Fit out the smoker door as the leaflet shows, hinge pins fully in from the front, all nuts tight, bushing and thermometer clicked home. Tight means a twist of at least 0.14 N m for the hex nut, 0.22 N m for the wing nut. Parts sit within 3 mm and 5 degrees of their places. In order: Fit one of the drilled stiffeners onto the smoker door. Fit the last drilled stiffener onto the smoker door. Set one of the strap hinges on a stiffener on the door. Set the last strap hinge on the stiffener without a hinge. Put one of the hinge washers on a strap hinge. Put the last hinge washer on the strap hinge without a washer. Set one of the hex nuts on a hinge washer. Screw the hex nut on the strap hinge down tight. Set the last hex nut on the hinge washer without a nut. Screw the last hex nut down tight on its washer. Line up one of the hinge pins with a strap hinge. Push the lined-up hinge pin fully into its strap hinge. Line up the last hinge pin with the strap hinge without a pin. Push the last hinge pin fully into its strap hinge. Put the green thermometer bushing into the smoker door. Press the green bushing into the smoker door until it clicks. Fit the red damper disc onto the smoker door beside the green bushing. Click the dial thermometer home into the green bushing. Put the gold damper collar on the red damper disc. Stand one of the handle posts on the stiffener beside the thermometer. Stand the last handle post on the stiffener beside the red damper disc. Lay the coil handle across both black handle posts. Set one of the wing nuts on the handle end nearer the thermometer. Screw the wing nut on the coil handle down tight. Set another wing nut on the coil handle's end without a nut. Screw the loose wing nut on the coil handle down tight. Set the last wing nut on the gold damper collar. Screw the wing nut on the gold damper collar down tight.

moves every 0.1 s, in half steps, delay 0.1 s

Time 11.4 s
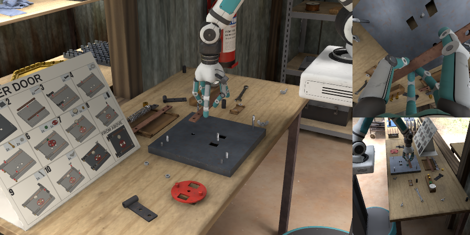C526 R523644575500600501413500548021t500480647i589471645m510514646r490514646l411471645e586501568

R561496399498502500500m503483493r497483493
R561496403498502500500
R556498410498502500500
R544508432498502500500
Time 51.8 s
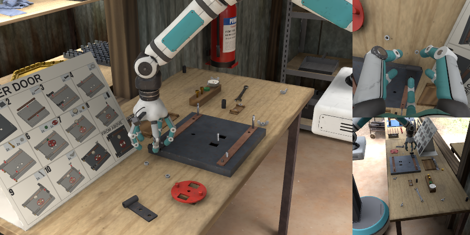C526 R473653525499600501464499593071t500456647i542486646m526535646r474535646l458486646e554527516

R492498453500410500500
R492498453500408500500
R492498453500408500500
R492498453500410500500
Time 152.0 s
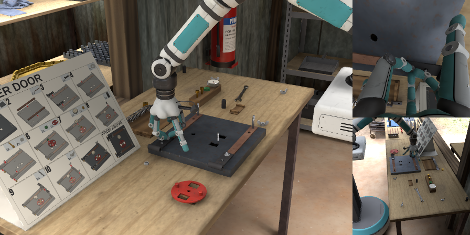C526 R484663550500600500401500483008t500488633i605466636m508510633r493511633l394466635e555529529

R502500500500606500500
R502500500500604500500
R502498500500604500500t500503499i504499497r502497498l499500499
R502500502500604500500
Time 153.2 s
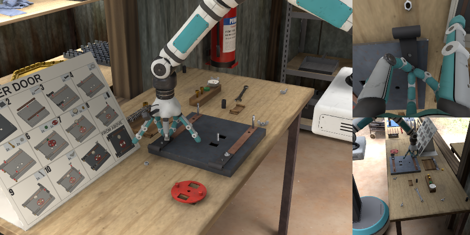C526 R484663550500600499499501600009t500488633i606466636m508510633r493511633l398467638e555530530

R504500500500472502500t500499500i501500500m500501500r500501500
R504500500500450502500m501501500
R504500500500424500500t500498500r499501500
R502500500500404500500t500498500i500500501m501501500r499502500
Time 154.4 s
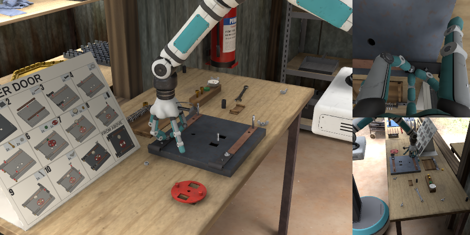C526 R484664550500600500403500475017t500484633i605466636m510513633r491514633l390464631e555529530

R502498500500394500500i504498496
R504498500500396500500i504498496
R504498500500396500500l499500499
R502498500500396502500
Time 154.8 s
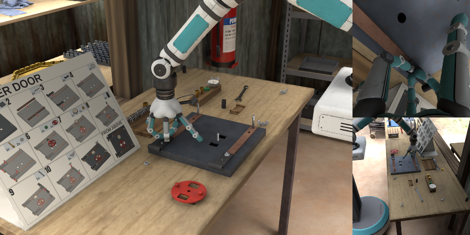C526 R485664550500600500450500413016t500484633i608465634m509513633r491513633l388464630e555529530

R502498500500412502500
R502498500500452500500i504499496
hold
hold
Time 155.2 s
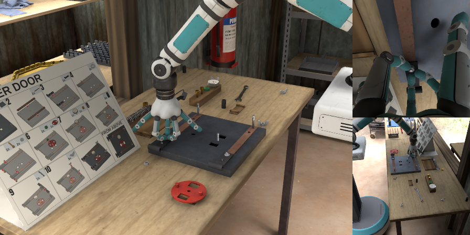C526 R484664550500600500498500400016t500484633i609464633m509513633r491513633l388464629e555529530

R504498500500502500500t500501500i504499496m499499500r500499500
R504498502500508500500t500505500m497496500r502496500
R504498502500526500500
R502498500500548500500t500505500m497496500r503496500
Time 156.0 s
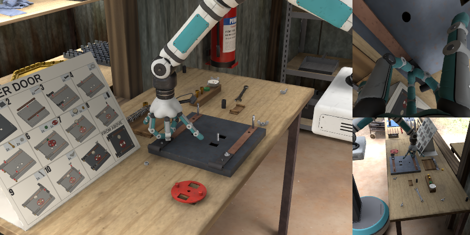C526 R484663550500600500441500419008t500487634i609465633m508509634r494510634l388464629e555529530

R504500500500598500500i498501502l506502505
R504500500500592500500t500505497i496501503
R502500500500558500500i496501503l506502505
Rm496498498l506502505
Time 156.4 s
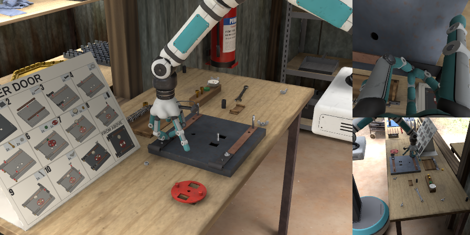C526 R485664550500600500403500475008t500488633i605466636m508509633r493510633l393465634e555529530

Ri496501503l506502504
R502500500500500500500i495501503r502496497l506502504
Rl507502504
hold
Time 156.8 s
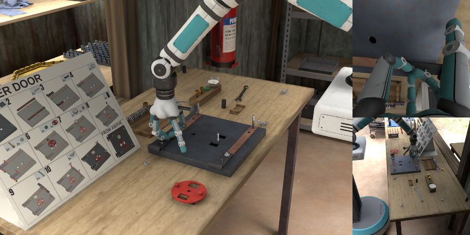C526 R485664550500600500402500479008t500488633i600467639m508509633r493510633l400468639e555530530

Rt500507495i498501501m495496496r503494495l504501503
R502500500500504502500t500509493i499501500m494494494r504492494l499500500
R502500500500508502500i502500499m493494494r505491493l497499498
R502500500500510500500t500510493i504499498l496498497
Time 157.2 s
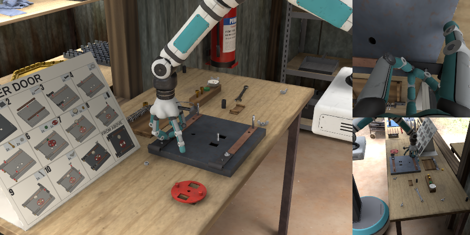C526 R485664550500600500402500482008t500488633i598468641m508509633r493510633l403469641e555529530

R502500500500510500500t500510492i504499498m493493493l496498497
R502500500500510500500t500511492r505490492l497499498
R502500500500510500500t500511491i501500499m492492492
R502500500500510500500t500512491r506489491
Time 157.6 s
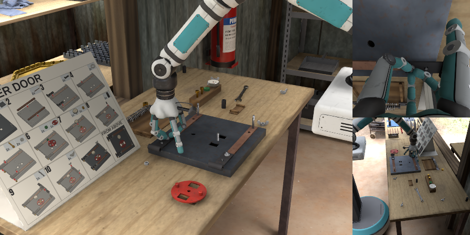C526 R485664550500600500401500490008t500488633i602467638m508509633r493510633l399467638e555529530

R502500500500510500500
R502500500500510500500t500513490i499500500m491491491r506488490
R502500500500510500500
R502500500500512502500t500514489i499500501m491490490r507488489l501500501
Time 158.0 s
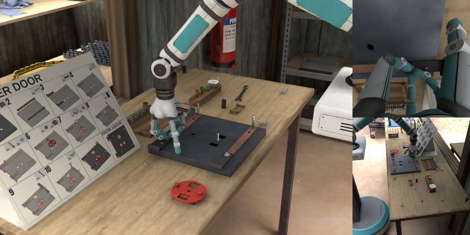C526 R485664550501600500400501498008t500488633i601467638m508509633r493510633l398467638e555530529

R502500500500512502500
R502500500500510500500t500515488i499500501m490490489r507487488
R502500500500510500500
R502500500500510500500t500515487m489489488r508486487l501501501
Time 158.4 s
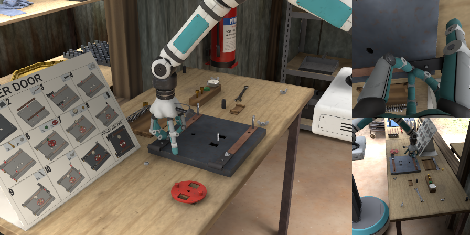C526 R485664550500600500400500506008t500488633i601467639m508509633r493511633l399467639e555529529

R502500500500510500500
R502500500500510500500t500516485i499501501m489488487r508485486l502501501
R502500500500510502500
R502500500500512502500
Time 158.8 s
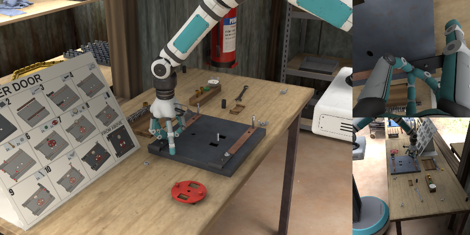C526 R485664550500600500401500514008t500488633i600468639m508509633r493511633l401468640e555530529

R502500500500512500500t500518484i499500500m488487486r509484485l501500501
R502500500500510500500
R502500500500510500500t500518483i499500501m487487485r509483484l502500501
R502500500500510500500t500519483i498500501
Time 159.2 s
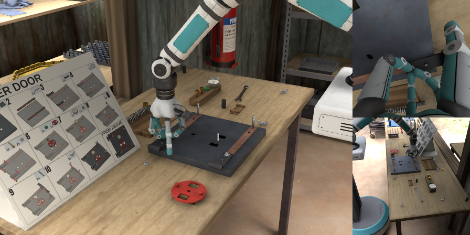C526 R485664550500600500403500523008t500488633i599468640m508509633r493511633l402468640e555529529

R502500500500510500500t500519482m487486484r510482483
R502500500500512500500
R502500500500512500500t500520481i499501501m486485483r510482482l501501501
R502500500500510502500
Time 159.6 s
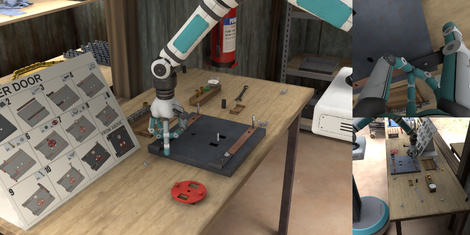C526 R485664550501600500405501531008t500488633i596468641m508509633r493511633l403468641e555530529

R502500500500510502500t500521480i499501501m486485482r511481481
R502500500500512500500
R502500500500512500500t500521479m485484481r511480480l502500501
R502500500500522500500
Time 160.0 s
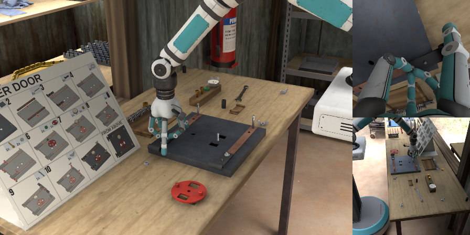C526 R485664550500600500408500539008t500488633i596469642m508509633r493511633l404469642e555529529

R502500500500532500500t500522478i499500500m485484480r512480479
R502500500500542500500
R502500500500548500500t500523477i498500501m484483479r512479478l501501501
R502500500500554500500
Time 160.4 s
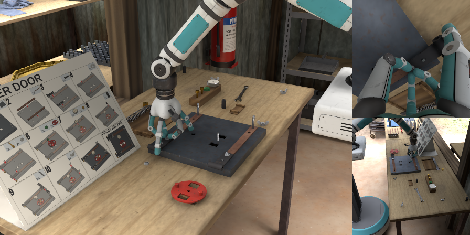C526 R485664550500600500421501561008t500488633i595469642m508509633r493511633l406469643e555530529

R502500500500556502500t500524476i498501501m483483478r512478477l502501501
R502500500500556502500
R502500500500556500500t500524474i498501501m481483476r511477475
R504500500500550500500
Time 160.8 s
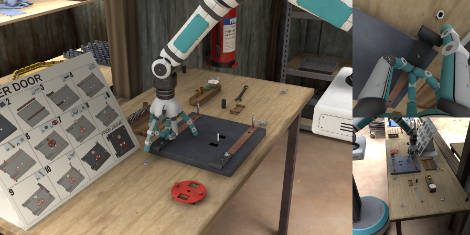C526 R484663550500600500452500588008t500489633i593470643m510508633r495512633l408470644e555529530

R504500500500542500500t500524473i498500501m479483475r510475474l501500500
R504500500500526500500
Rt500525472i498500501m479483474r511474472l502500501
hold
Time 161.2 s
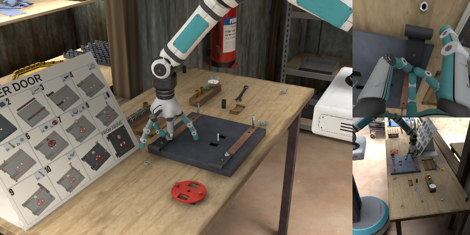C526 R484663550500600500475500597009t500489633i591470644m510507633r495512633l409470644e555529530

hold
R504500500500518500500
R504500500500536500500
R504500500500542500500t501525472i499501500m478483474l501501500
R504500500500540500500
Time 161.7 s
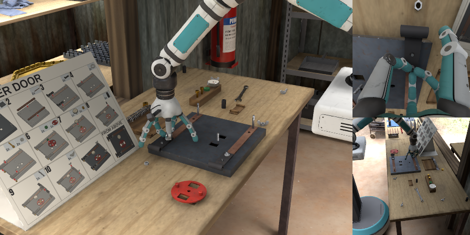C526 R484663550500600500487500599009t500489633i590470645m510507633r495512633l410470645e555529529

R502500500500526500500
Rt501525471m476484473r510473471
hold
R504500500500502500500t501525471m476485473
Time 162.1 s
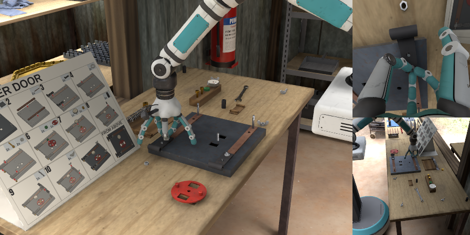C526 R484663550500600500506500600009t500489633i589471645m511507633r495512633l411471645e555529529

Rt501525472
Rt501525472
Rt501521479m481486479r511479478
Rt500508494m493495495r503491494
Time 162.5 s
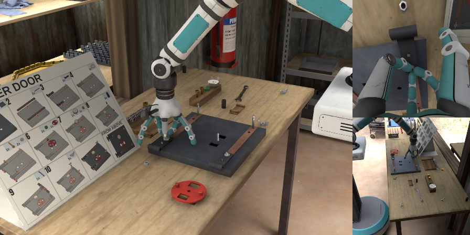C526 R484663550500600500506500600009t500489633i589471645m511507633r495512633l411471645e555529529

Rt500499500m500501500r500500501
Rm500501500r499501500
R504498500500498500500t500499500m501501500
R504484500500492500500t500498500m501502500r499502500
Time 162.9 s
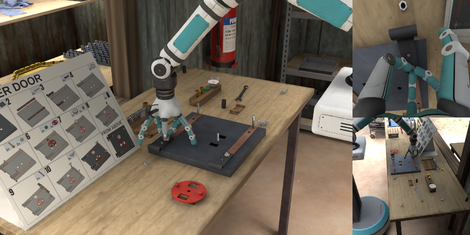C526 R484664550500600500507500600010t500488633i589471645m512507633r495512633l411471645e555529529

R500468498500480500500t500496500i502499499m502504500r498503500l498499499
R493466487500454502500t500493500i509497495m502507500r495505500l491497495
R486476475500430502500i513496493m501507499r495503499l487496493
R481488466500420500500t500496499i517495490m499505499l483495490
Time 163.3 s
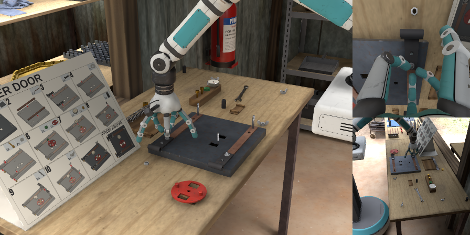C526 R483658548500600500482500598019t500483633i593470643m514512633r492516633l407470643e556527528

R477494462500418500500i514495490r498500500l486495490
R478498458500418500500i510497492l490496492
R476498456500418500500i505498495m499501500r499500500l495498495
R476498456500418500500i506498494l497499498
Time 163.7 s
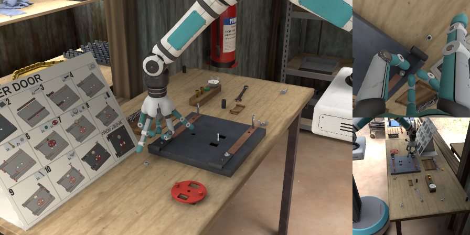C526 R478658540500600500428500570023t500480632i608465634m512515632r489516633l392465634e554528524

R476498458500418500500
R478498458500418500500i506498494l496499496
R478500458500418500500i504499496
R481504464498420502500
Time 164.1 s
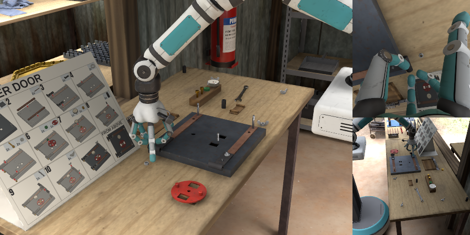C526 R472658530500600500401500515024t500480632i610464632m512516632r488516633l389464631e552531519

R486512473498428502500i504499496
R493520485500454500500i504499496
R498522496500480500500
R502514500
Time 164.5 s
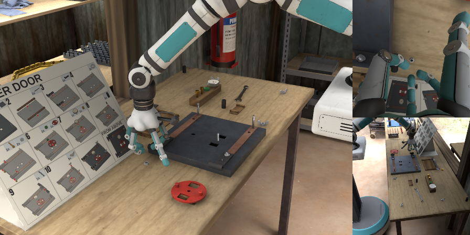C526 R469661525500600500404500472024t500480632i610465632m512516632r488516633l388463629e549534516

hold
hold
hold
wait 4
R502486498500528500500t500496500m502503500r498503500
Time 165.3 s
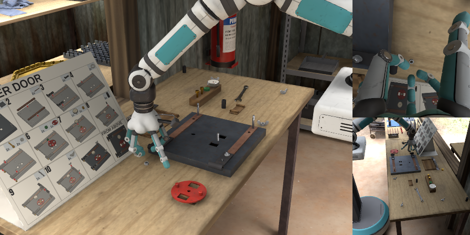C526 R469663525500600499404500471024t500480632i610465632m512516632r488516633l387463629e549536516

R501478494500558500500t500493500m504506500r496506500
R497482488500572500500t500490500m506508500r494508500
R495492484500576500500t500489503m507509503r493509503
R494498481500578500500t500489507m507510507r493509507
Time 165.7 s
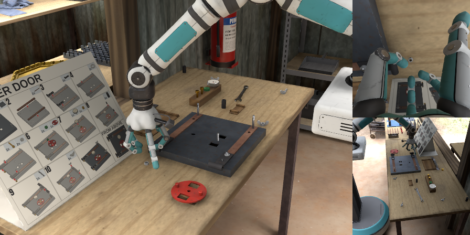C526 R469660524500600500400500505035t500474632i610465632m515521632r485521632l387463629e549534516

R494498479500578500500t500489510m507510510r493510510
R494498479500578500500t500489511m507510511r493510511
R494496481500578502500m505507508
R494498481500578502500
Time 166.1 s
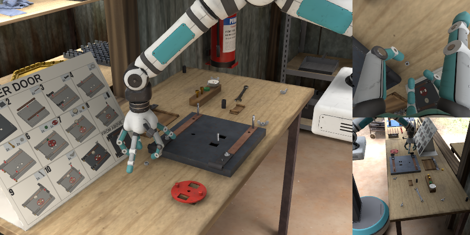C526 R467660519500600500420500560065t500460643i610465632m524533642r476533642l387463629e548536513

R494498481500574500500t500498501
R495504486500560500500t500499500
R499508490500542500500
R502506496500522500500
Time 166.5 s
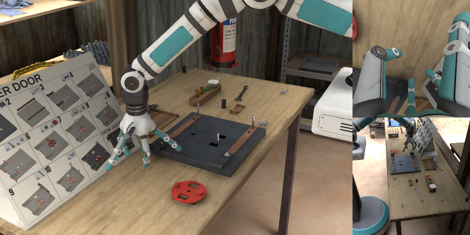C526 R465660515500600500461500592074t500455647i610465632m526537647r474536646l387463629e547537511

hold
R502498500
hold
hold
hold
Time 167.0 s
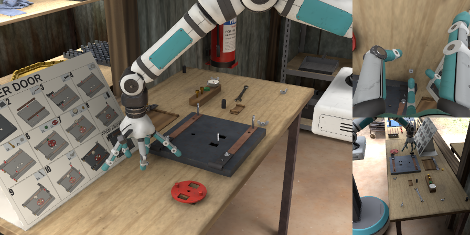C526 R464661515500600500471500596074t500455646i610465632m526536647r474536646l387463629e547538511

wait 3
R504510502
R504522502500500502500
R504526502
R504522500
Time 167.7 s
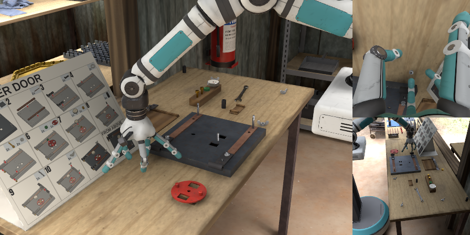C526 R465664515500600500470500596074t500455646i610465632m526536647r474536646l387463629e546539511

R504516500
R502510500
R502506500
R502504500
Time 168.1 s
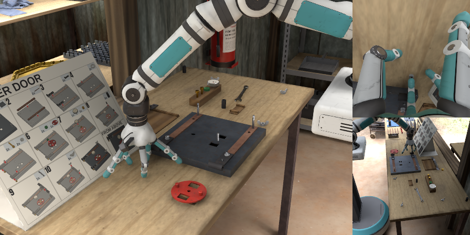C526 R465668515500600500470500596074t500455646i610465632m526536647r474536646l387463629e545542511

R502502500
hold
R504502498
R507502493r499500501
